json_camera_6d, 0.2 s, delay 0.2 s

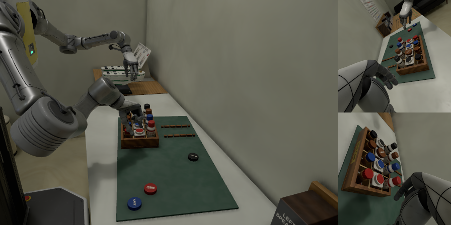R -139 68 969, 32 91 25, 41 -37 83, 37, tips 13 14 134, 16 87 135, 7 47 80, -11 44 71. L -241 -219 1411, -8 90 43, -63 -37 68, 60, tips 12 -13 134, 26 -89 136, 7 -89 135, -11 -44 71. Base. Camera 636, 7 -90 -43
{"right": {"position": [-0.139, 0.068, 0.969], "rotation": [-0.855, 0.164, 0.491, 0.408, -0.371, 0.834], "gripper": 0.037, "thumb": [0.013, 0.014, 0.134], "index": [0.016, 0.087, 0.135], "middle": [0.007, 0.047, 0.080], "ring": [-0.011, 0.044, 0.071]}, "left": {"position": [-0.241, -0.219, 1.411], "rotation": [-0.769, 0.220, -0.600, -0.635, -0.374, 0.676], "gripper": 0.060, "thumb": [0.012, -0.013, 0.134], "index": [0.026, -0.089, 0.136], "middle": [0.007, -0.089, 0.135], "ring": [-0.011, -0.044, 0.071]}, "base": [0.000, 0.000, 0.000]}

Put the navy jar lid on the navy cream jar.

{"right": {"position": [-0.127, 0.115, 0.875], "rotation": [-0.839, 0.153, 0.522, 0.446, -0.356, 0.821], "gripper": 0.037, "thumb": [0.013, 0.014, 0.134], "index": [0.016, 0.087, 0.135], "middle": [0.007, 0.047, 0.081], "ring": [-0.011, 0.044, 0.072]}, "left": {"position": [-0.241, -0.219, 1.411], "rotation": [-0.769, 0.220, -0.600, -0.635, -0.375, 0.676], "gripper": 0.060, "thumb": [0.013, -0.013, 0.134], "index": [0.026, -0.089, 0.135], "middle": [0.007, -0.089, 0.135], "ring": [-0.011, -0.044, 0.072]}, "base": [0.000, 0.000, 0.000]}
